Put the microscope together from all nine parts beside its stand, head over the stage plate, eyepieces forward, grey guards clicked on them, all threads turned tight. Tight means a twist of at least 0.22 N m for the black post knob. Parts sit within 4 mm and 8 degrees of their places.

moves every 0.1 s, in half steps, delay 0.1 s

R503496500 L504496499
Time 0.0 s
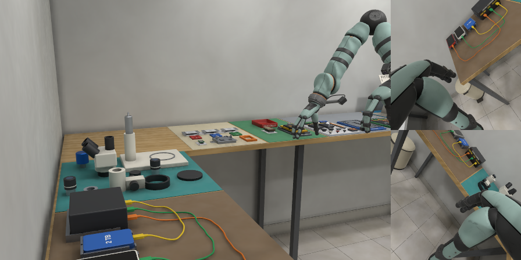C514 R598584565500600500411500454081t513490603i518589604m503590605e663485595 L605551456500600500589500546081t513510603i518411604m503410605e672525410

Rt500499500i500502500
Rt500493497i500508496m500505498
Rt499486493i500515491m500512493
Rt500482488i500517489m500517489
Rt499485488i500517487m500517487
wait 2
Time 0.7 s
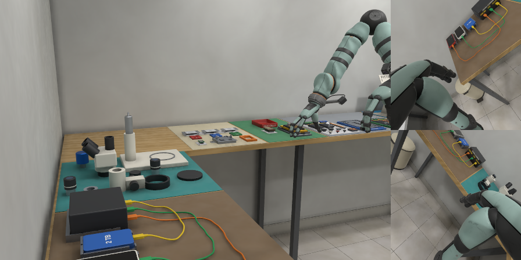C514 R598584565500600500411500454081t512473593i518604596m503605596e663485595 L605551456500600500589500546081t513510603i518411604m503410605e672525410

Rt501498498
Rt501500500i500499501m500500501
R507502487t501504504i500495504m500495504
R514508468500502500500
R521518444499504501500t500504504i500494504m500494504
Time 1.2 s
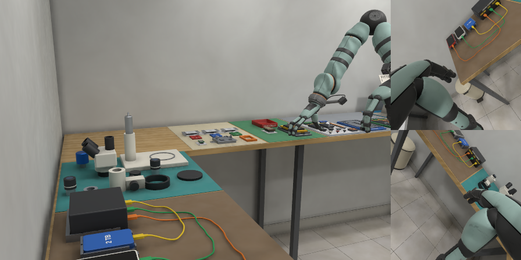C514 R598584564500600500411500454081t512470590i518609591m503610592e663485595 L605551456500600500589500546081t513510603i518411604m503410605e672525410

R527526424500504503500i500495504m500495504
R532536417500504503500t500502501m500496503 L503498500
R532546417499504501500t500502501
R524550436499504501500t500502501
R514548462499504501500t500503502m500499501
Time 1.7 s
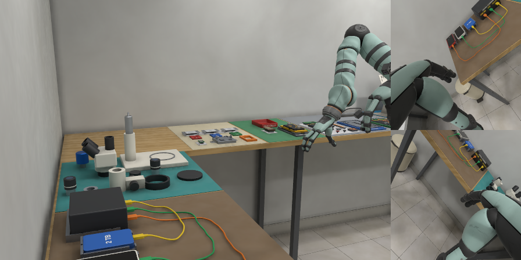C514 R605594544499600500409499458081t512474594i518602597m503603597e651501604 L605551456500600500589500546081t513510603i518411604m503410605e672525410

R509546478t500501501i500497502m500498501e487710573
R509544486500502503500t500508504i500492503m500495502e496670537
R507538487t500501500i500499500m500499500e497606508 L504496499
R504526493i500502499m500501500e500552503
R502512496t500497499i500505498m500503499e500522500
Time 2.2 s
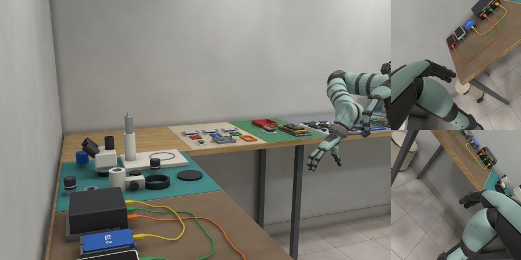C514 R607607538498600499408498460081t513480597i518596599m503599599e645543618 L605551457500600500589500546081t513510603i518411604m503410605e672525410

Re501512501
hold
hold
hold
hold
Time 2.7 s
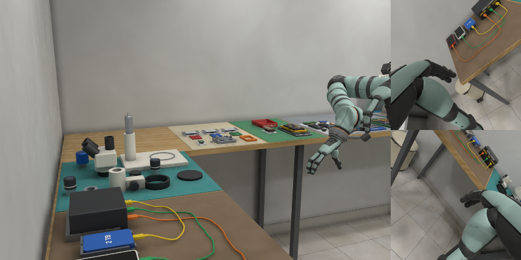C514 R607609538498600499408498460081t512477596i518601597m503602598e646546618 L605551456500600500589500546081t513510603i518411604m503410605e672525410

hold
hold
R506494500
hold
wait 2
R504492499 L504492499e501492501
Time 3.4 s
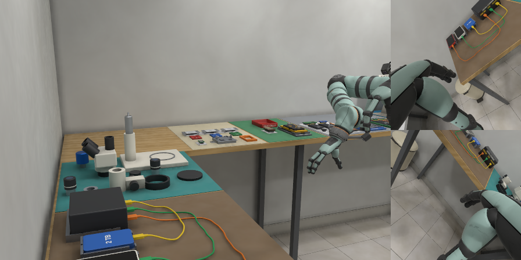C514 R607609538498600499408498460081t512477596i518601597m503602598e646546618 L605551456500600500589500546081t513510603i518411604m503410605e672525410

R504480499e501492501 L506480500e510462502
R503464500e504480502 L506464500e517436506
R503450500e507470502 L506450500500500503500e520426509
R504442502e507466502 L506442500e520424512
R504446502e507468502 L504446499500500500500e515432513
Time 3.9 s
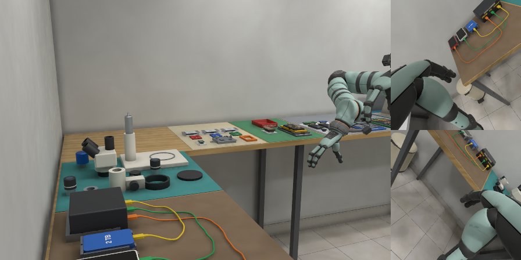C514 R607602537498600499408498460081t512477596i518601597m503602598e646541618 L605544457499600500589501546081t513510603i518411604m503410605e675512411

R501454499e506472500 L503454497e511444512
R500456497e506474500 L500458497e510448510
R501454499e506470500 L500456497e510448510
R501458499e506472500 L501460499e510448510
R504468499e504480499 L504470499e507454507
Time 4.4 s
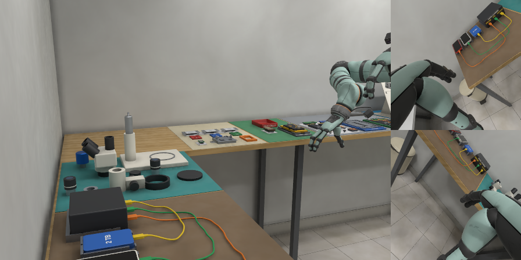C514 R607588538498600499408498460081t512477596i518601597m503602598e648531619 L605531456500600500589500546081t513510603i518411604m503410605e679495414

R504484499 L503484497e503472506
L501496499501500499500
hold
hold
hold
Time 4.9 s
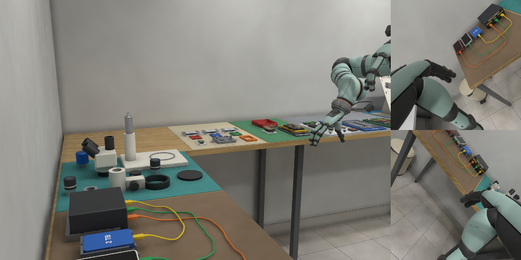C514 R607585538498600499408498460081t512477596i518601597m503602598e649529618 L605528456500600500589500546081t513510603i518411604m503410605e680488415

hold
B502499500
B507496498
B514492496
B522488495
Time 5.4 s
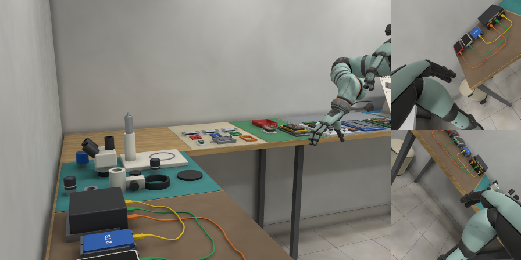C514 R607584538498600499408498460081t512477596i518601597m503602598e647529619 L604527457500600500589500546081t513510603i518411604m503410605e679488415

B529484494
B535481492
B541477490
B546474489
B551472488
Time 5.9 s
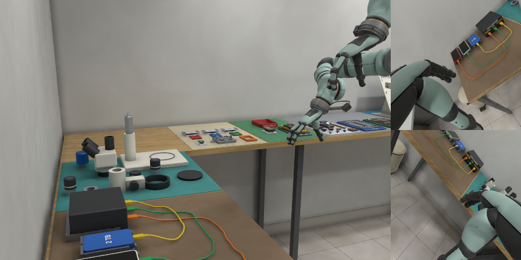C514 R588585542498600499407498463081t512477596i518601597m503602598e631529621 L583527461500600500590500543081t513510603i518411604m503410605e657488417

B554470487
B557468487
L501496499 B559467487
B560467486
B560466486
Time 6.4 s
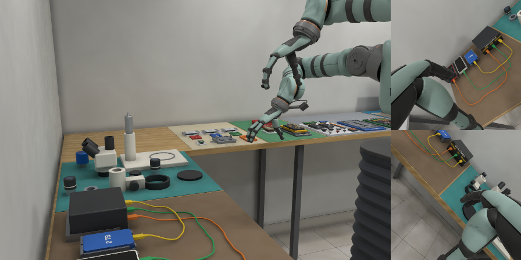C514 R554585550498600500406498467081t512477596i518601597m503602598e602529627 L546527469500600500592500539081t513510603i518411604m503410605e618488422

B560466486
B559467486
B556469486
B552471488
B549473489
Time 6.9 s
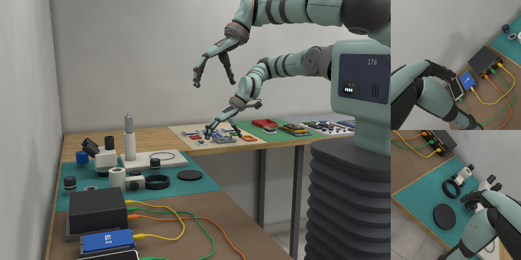C514 R519585561498600500404498472081t512477596i518601597m503602598e572528636 L506528481501600500594499534081t513510603i518411604m503410605e576488430

B545475490
B539478491
B532482492
R507494499500500500500 B526486494
B520489495
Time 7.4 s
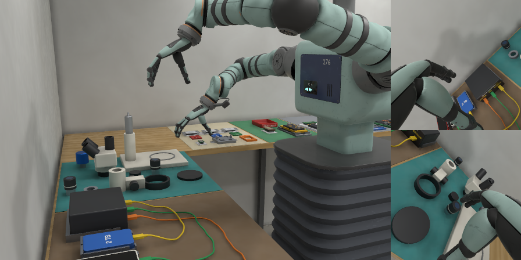C514 R494585570498600500403498476081t512477596i518601597m503602598e550528643 L478528490501600500595499530081t513510603i518411604m503410605e547488436

B513493497
hold
hold
hold
hold
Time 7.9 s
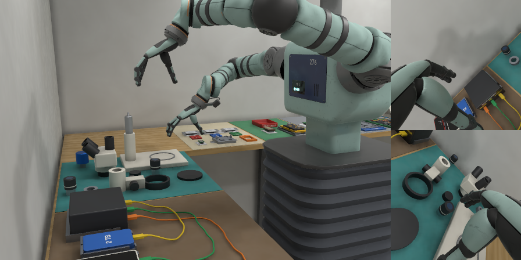C514 R489585572499600500403498477081t512477596i518601597m503602598e544528644 L472527493501600500596499529081t513510603i518411604m503410605e539488438

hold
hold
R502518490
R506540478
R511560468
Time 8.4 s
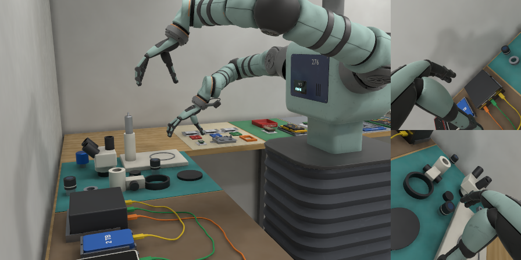C514 R489587571499600500403499477081t512477596i518601597m503602598e544531644 L472527493501600500596499529081t513510603i518411604m503410605e539488439

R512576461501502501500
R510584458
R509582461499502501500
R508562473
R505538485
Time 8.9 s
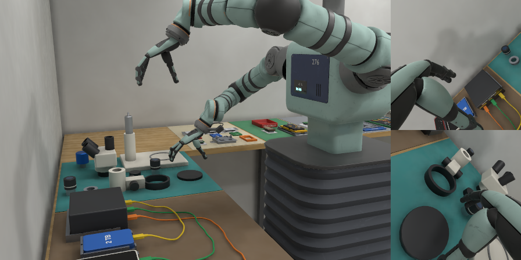C514 R491608562498600500402498478081t512477596i518601597m503602598e545555635 L472527493500600500596500529081t513510603i518411604m503410605e539488439

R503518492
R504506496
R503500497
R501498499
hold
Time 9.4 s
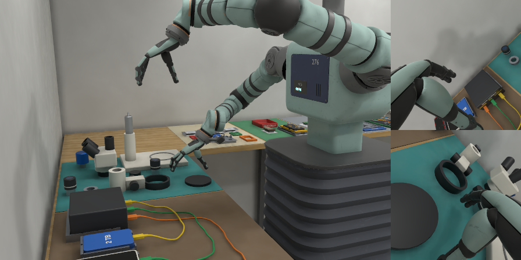C514 R491614559498600499402498478081t512477596i518601597m503602598e546560632 L472527493500600500596500529081t513510603i518411604m503410605e539488439

hold
hold
R512492483
R524490464
R531488448
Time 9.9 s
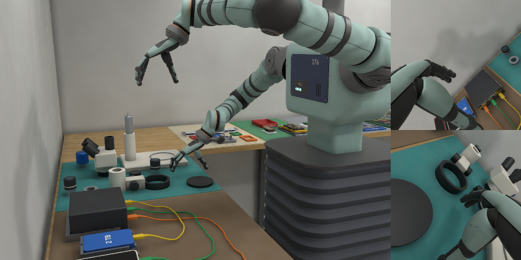C514 R492614558498600499402498478081t512477596i518601597m503602598e546561632 L472527493500600500596500529081t513510603i518411604m503410605e539488439

R534490440500502500500e493542457
R529496453
R519502468
R512504483
R506500494
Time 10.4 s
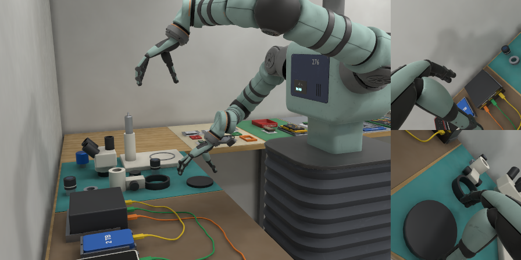C514 R499613546498600499402498479081t512477596i518601597m503602598e545571622 L472527492500600500596500529081t513510603i518411604m503410605e539488439

hold
hold
R503498497
hold
hold
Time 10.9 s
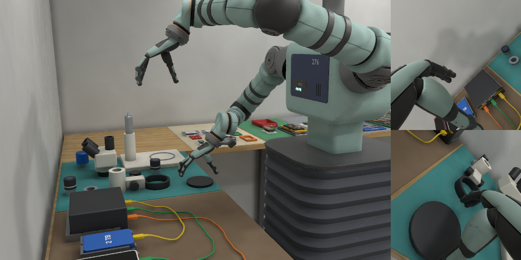C514 R500614545498600499402498479081t512477596i518601597m503602598e546571622 L472527493500600500596500529081t513510603i518411604m503410605e539488439

R506494494501500501500
R509490489
R509496486
R507502490
R504502496
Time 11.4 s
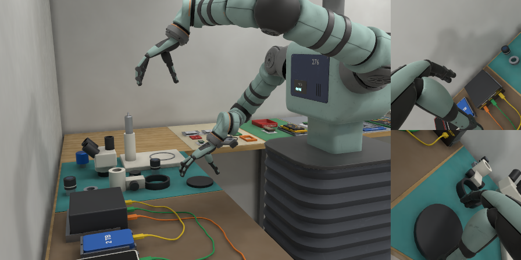C514 R501613543497600500402497479081t512477596i518601597m503602598e546573620 L472527493500600500596500529081t513510603i518411604m503410605e539488439

R503500497500498500500
hold
hold
R501508499
R501518499
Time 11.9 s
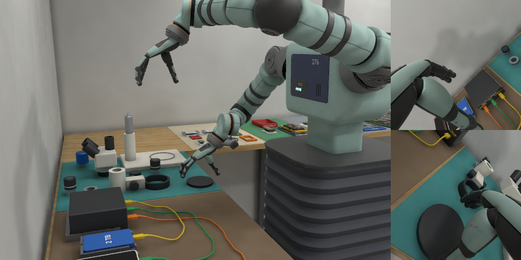C514 R501614542497600500402497478081t512477596i518601597m503602598e546573620 L472527493500600500596500529081t513510603i518411604m503410605e539488439

R503518500
R503514500
R501508499
hold
hold
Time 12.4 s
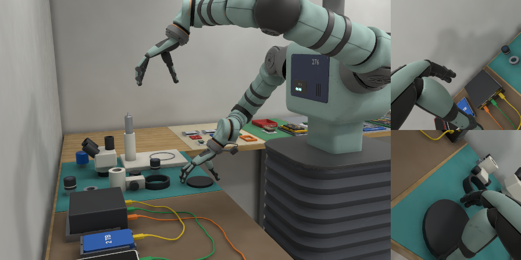C514 R501619543497600500402497478081t512477596i518601597m503602598e547574619 L472527493500600500596500529081t513510603i518411604m503410605e539488439

hold
Rt500505503i500494504m500495504
Rm500495503
Ri500493504m500495503
Rt500503501i500493504m500494503
Ri500494504m500495503
Rt500501501i500494503m500495503
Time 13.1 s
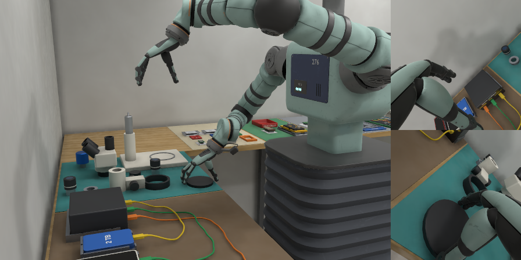C514 R501619542497600500402497478081t512482599i518594602m503596601e547574619 L472527493500600500596500529081t513510603i518411604m503410605e539488439

Rt500502501i500497501m500495502
Rt500503502m500495502
Rt500504502m500495501
Rt500505503
Rt500501501m500496501
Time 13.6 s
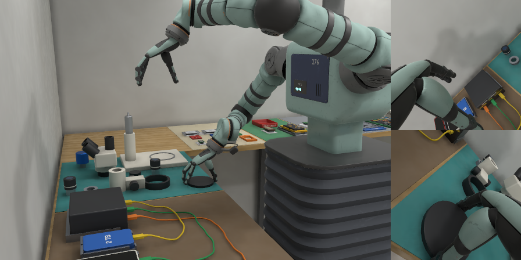C514 R501618542497600500402497478081t512485601i518589604m503590605e547574619 L472527493500600500596500529081t513510603i518411604m503410605e539488439

Rt501500500m500494501
Rt501503501i500498501m500498501
R503500500t500509503i500495502m500497501
Rt500514504i500492502m500496500
Rt500516504i500491503m500494501
hold
hold
Ri499490503
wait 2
R503482500
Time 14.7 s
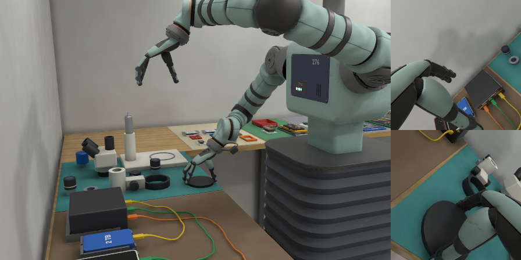C514 R501618542497600500402497478081t513487602i518589604m503588605e547574619 L472527493500600500596500529081t513510603i518411604m503410605e539488439

R503462503
R500454520e490476521
R496456542
R493470571
R488484592
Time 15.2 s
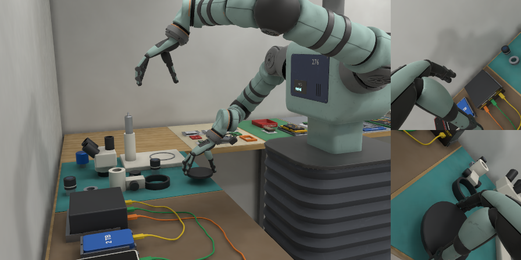C514 R500610547497600500402497478081t513487602i518588605m503588606e546569625 L472527493500600500596500529081t513510603i518411604m503410605e539488439

R483492599
R481494599
R471494597e513402551
R460494591t499514503
R448492585500502500500
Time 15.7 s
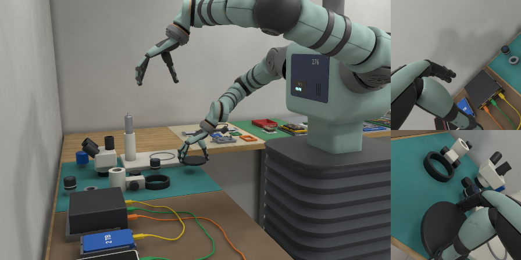C514 R494608574498600499402497478081t513487602i518588605m503588606e551544643 L472527493500600500596500529081t513510603i518411604m503410605e539488439

R440494579
R429494570
R423492565
R424492559
R429494553
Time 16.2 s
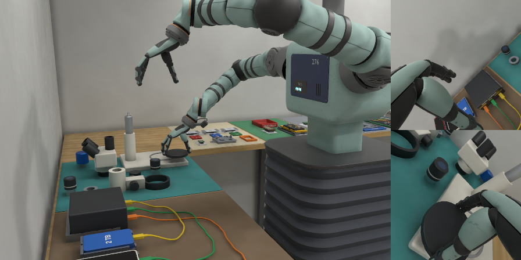C514 R476608596498600499402498479081t512488602i518588605m503588606e548530646 L472527493500600500596500529081t513510603i518411604m503410605e539488438

R450500540
R471506522
R487504510
R497498503
R503498500
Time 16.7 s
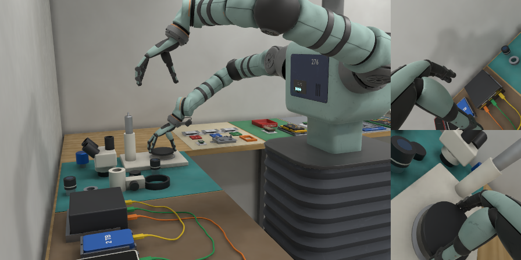C514 R463609605498600499402498479081t512488602i518588605m503588606e543530644 L472527493500600500596500529081t513510603i518411604m503410605e539488438

hold
hold
hold
R503504497499500501500
R503512497496500501500
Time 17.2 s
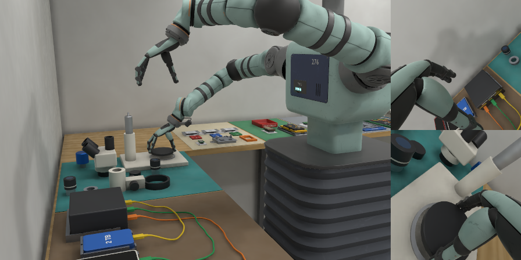C514 R463609605497600499402497479081t512488602i518588605m503588606e543530643 L472527493500600500596500529081t513510603i518411604m503410605e539488438

R503512497
R503510497
R504504499
hold
hold
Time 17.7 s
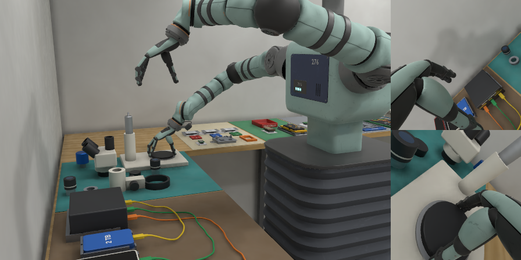C514 R463613605497600497402497479081t512488602i518588605m503588606e543533643 L472527493500600500596500529081t513510603i518411604m503410605e539488438

R501498499t499510503i500493502m501496500
Rt500503501i500498501m500499500
Rt501500500i500501500m500501500
R504496499t501500500i500502499m500502500
Rt500499500i500503499m500503499
Ri500503499m500503499
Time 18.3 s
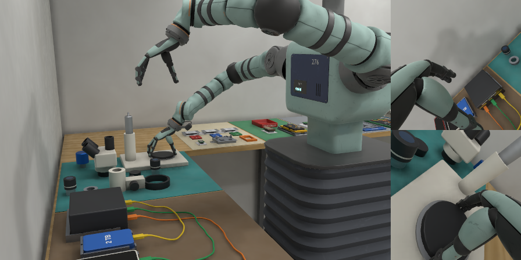C514 R463613605497600497402497479081t512485602i518589604m503589605e543533643 L472527493500600500596500529081t513510603i518411604m503410605e539488438

Rt500496498i500506497m500506496
Rt500492495i500509494m500511493
Rt498494496i500507495m500509494
Ri500507495m500505497
Rt500499499i500504497m500501500
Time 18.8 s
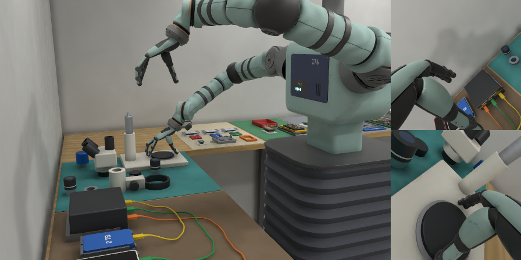C514 R463613605497600497402497479081t511478597i518596601m503600599e543533643 L472527493500600500596500529081t513510603i518411604m503410605e539488438

Ri500503497
Rt502501500
Ri500502497
hold
Ri500502498
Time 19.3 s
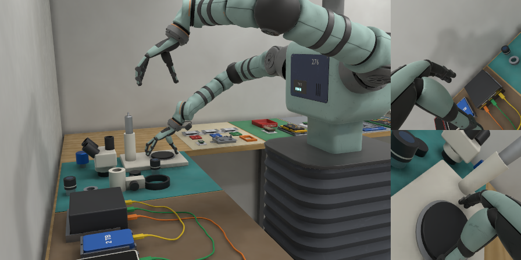C514 R463613605497600497402497479081t512479598i518597600m503600599e543533643 L472527493500600500596500529081t513510603i518411604m503410605e539488438

hold
hold
R503482489t500505503i500494503m500494503
R501466475t500511506i500489506m500489506
R498464446500498497500i500487506m500488505
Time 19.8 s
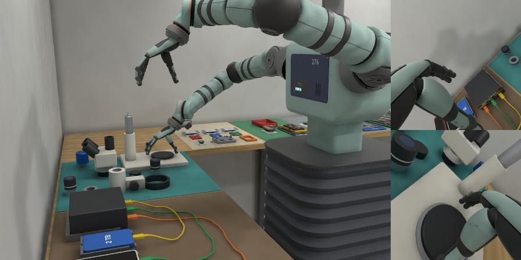C514 R463611603497600498402497479081t512481599i518597600m503597601e543533643 L472527493500600500596500529081t513510603i518411604m503410605e539488438

R499470421502498496500i500489504m500489503
R497472407503498494500t500506502i500495502m500496501
R495472402502496496500i500498501m500497501
R492474402502496496500
R487474405502498496500m500498500 L504496499
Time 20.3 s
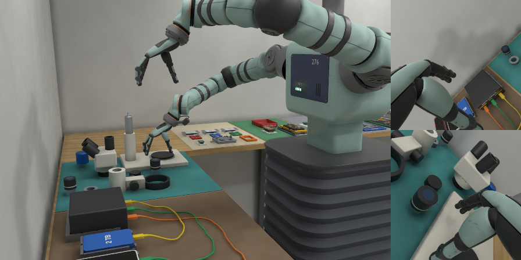C514 R462603581501600499403501477081t512493604i518586605m503586605e536537638 L472527493500600500596500529081t513510603i518411604m503410605e539488438

R480472406502498496500t500501500i500499500
R473472407502496496500
R463472411502496496500
R455472415502496496500
R448472420502498496500
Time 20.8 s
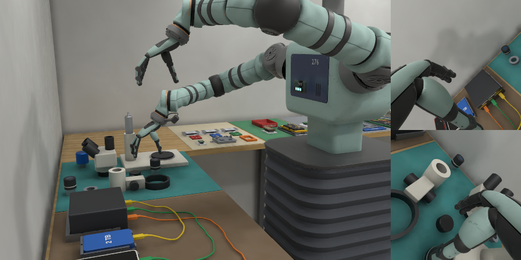C514 R453597556506600501404506474078t512494604i518584605m503584605e521545622 L472527493500600500596500529081t513510603i518411604m503410605e539488438

R444472424502498496500
R440472428503496497500
R438476429501498499500
R444494435500498497500
R453514445501498499500
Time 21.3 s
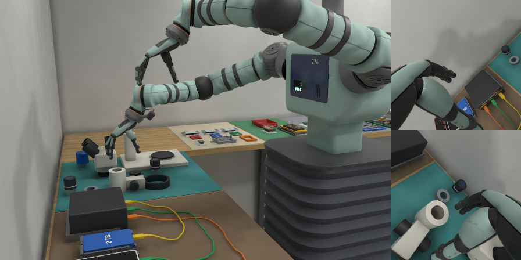C514 R436591535511599503405511472078t512494604i518585605m503584605e506544598 L472527493500600500596500529081t513510603i518411604m503410605e539488439

R475526468
R495528491
R503518503
R504506502
R503502500500500500500
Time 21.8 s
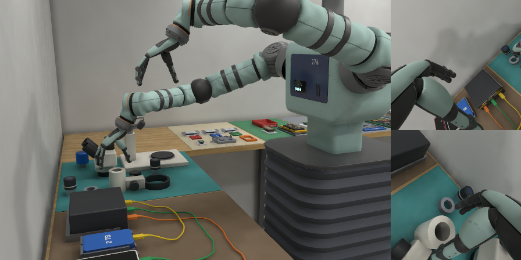C514 R432597530511599504405512471078t512494604i518585605m503584605e503545585 L472527493500600500596500529081t513510603i518411604m503410605e539488439

hold
hold
hold
R506516500t500503500i500497500m500497500
R508536500t500506500i500495500m500495500
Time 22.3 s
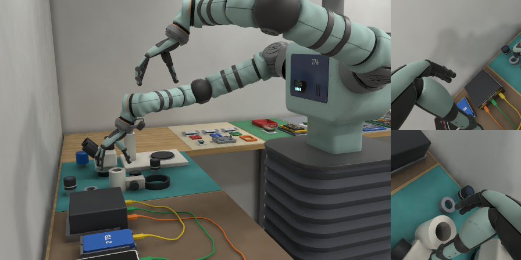C514 R431598529512599504405512471078t512494604i518584605m503584605e503546585 L472527492500600500596500529081t513510603i518411604m503410605e539488439

R508540500m500495500
R508532500500498500500t500505500i500496500m500495500
R507516499t500505500i500496500m500495500
Rt500505500i500496500m500495500
R503498500t500505500i500496500m500495500
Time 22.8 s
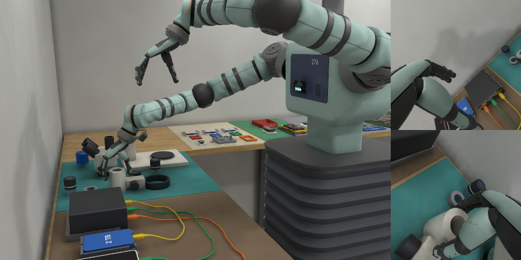C514 R433607529512599504405513470063t513502604i518577605m503577605e505550583 L472527493500600500596500529081t513510603i518411604m503410605e539488439

Rt500505500i500496500m500495500
Rt500505500i500496500m500495500
Rt500505500i500496500m500495500
Rt500505500i500496500m500495500
Rt500499500i500495500m500501500
Rt500499500i500495500m500501500
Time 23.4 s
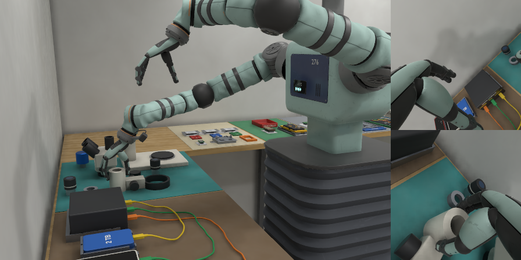C514 R433607530512599504405512470051t513507604i517570605m503571605e505550583 L472527493500600500596500529081t513510603i518411604m503410605e539488439

Rt500507500i500496500m500497500
Rt501523497i500488499m500492499
Rt503535492i500479496m500487498
Rt503537490i499476495m500487497
Rt503537489i499475494m501485497
Ri499475494
hold
Rt502537488
hold
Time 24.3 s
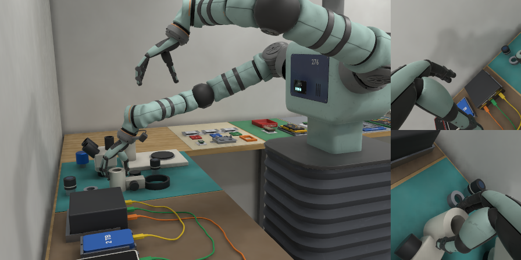C514 R433607530512599504405512470046t513511605i518568605m503569605e505550584 L472527493500600500596500529081t513510603i518411604m503410605e539488439

hold
R501476499
R499454499
R494426500
R496402504500500500500e484456512
R495392518e484450521
